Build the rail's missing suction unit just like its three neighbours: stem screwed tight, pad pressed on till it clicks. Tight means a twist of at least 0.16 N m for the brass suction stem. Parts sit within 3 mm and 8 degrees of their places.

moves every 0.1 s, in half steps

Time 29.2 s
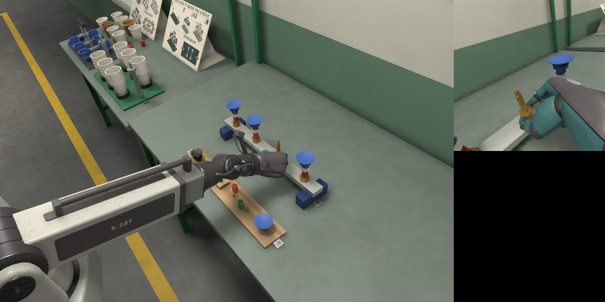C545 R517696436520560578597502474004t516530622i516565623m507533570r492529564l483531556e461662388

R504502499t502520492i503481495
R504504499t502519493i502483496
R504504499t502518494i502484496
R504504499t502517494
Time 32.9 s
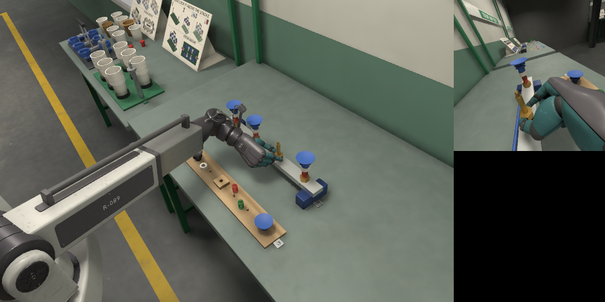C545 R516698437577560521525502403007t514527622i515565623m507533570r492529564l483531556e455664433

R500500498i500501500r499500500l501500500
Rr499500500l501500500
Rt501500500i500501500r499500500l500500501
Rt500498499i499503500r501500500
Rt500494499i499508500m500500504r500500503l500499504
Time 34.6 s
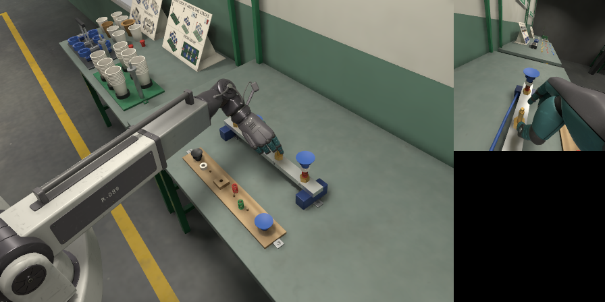C545 R515685436538591516545496411023t515519622i515577623m507536586r492531578l481533570e466640432

R512470502483486531500
R513474506483486531500
R515476508485488533500
R515482508485488533500
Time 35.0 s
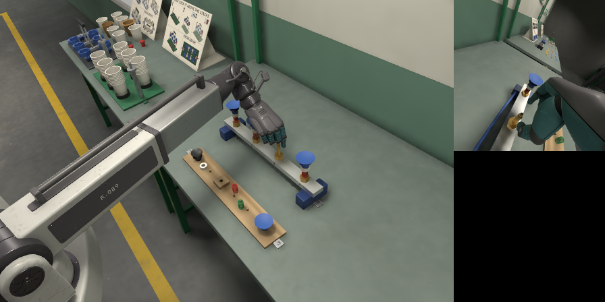C545 R517679437514599506555498416023t515519622i515577623m507536586r492531578l481533570e476631436

R513488508486486529500
R509494505491492518500
hold
hold
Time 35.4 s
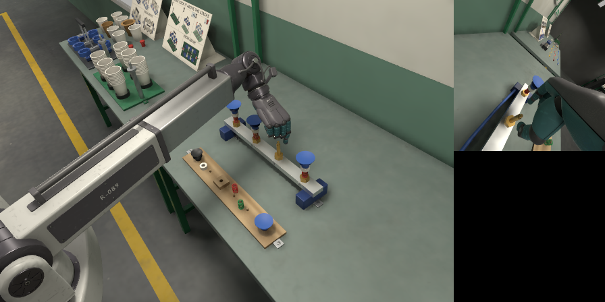C545 R518677438500600500560500420023t515519622i515577623m507536586r492531578l481533570e482628440

hold
hold
Rt500497501i501504500m499502504
Rt500489502i501513500m498510519
Rt500479502i504521498m498536534
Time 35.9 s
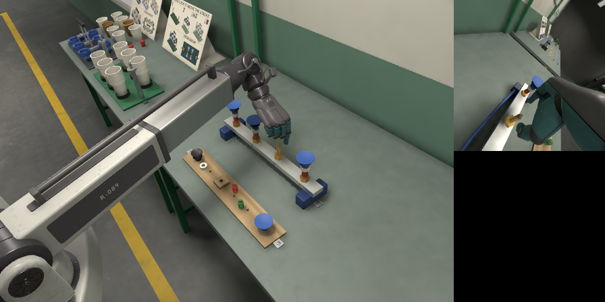C545 R518677438500600500560500420030t515515623i516581623m507539592r492531578l481533570e482628439

Rt500476500i507522497m498557532
Rt500481499i506515497m499550518
Rt500490498i505507498m503536503
Rm503518499
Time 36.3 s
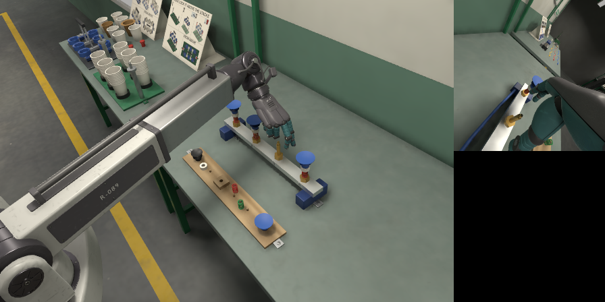C545 R518677438500600500560500420093t515491623i523603619m504596624r492531578l481533570e482628439

Rm502509499
R502500498500492500500t500501500i500499501m501498500
R502500498500454500500t500505500i500496502m500492500
R502500500502412502500t500508500i500493502m500489500
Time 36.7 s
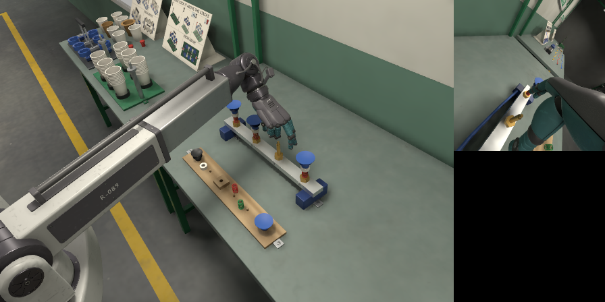C545 R518678438500600500571500430093t515492622i524602620m506600623r492531578l481533570e479628436

R502500498502394502500t500511500i500491503m500489500
R502502498502394500500t500511500i500490503m500489500
R502512498502420498500t500511500i500492502m500489500
R502524498502448498500t500511500i500491501m500489500
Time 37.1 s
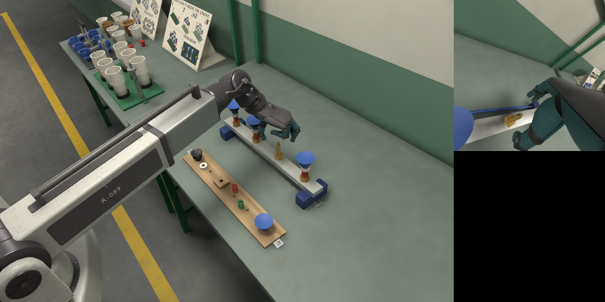C545 R518679438500600499600500494069t515505622i524590623m506587623r492531578l481533570e473629419

R502538498502460500500t500509500i500491501m500489500
R502550498502462500500t500507500i500489500m500493500
R502554498502462500500t500506500i500490500m500494500
R502552498502462502500t500506500m500496500
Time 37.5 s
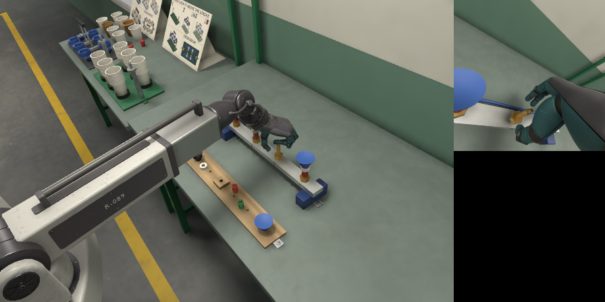C545 R518689438500600499597500524047t515515622i524578623m506576623r492531578l481533570e474638411

R502542498502462502500t500507500i500499500
R502532498502462500500i500497500
R502522498502462500500t500500499
R502514498500458500500t500501500
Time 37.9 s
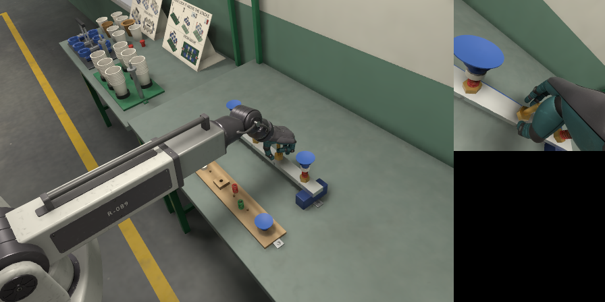C545 R518696438500600500586500551038t515521622i524574623m506573623r492531578l481533570e477644405

R502506498500438502500t500501500
R502500498502416502500
R504498497502408502500
R504498497502406502500
